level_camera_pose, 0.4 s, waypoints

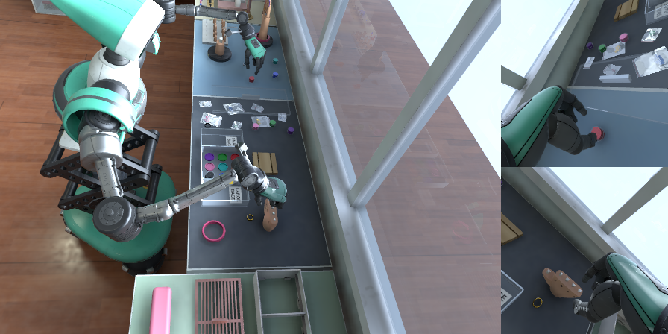R 182 901 588, 0 100 1, 97 0 25, 20, tips 15 22 124, 15 71 125, 6 43 74, -10 40 66, -22 39 60. L 148 987 1351, 2 100 -1, -73 2 68, 21, tips 15 -22 125, 15 -72 126, 6 -44 74, -10 -40 66, -22 -39 60. Base. Camera 1827, 11 78 62, 99 -14 0
R546725397500600501597500525020t500500500i500500500m500500500r500500500l500500500 L537747588502600499427502568021t500500500i500500500m500500500r500500500l500500500 B500500500

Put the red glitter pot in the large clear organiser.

Ri500499500m500501499r500500499 L538750592502600500423501564022r500500499
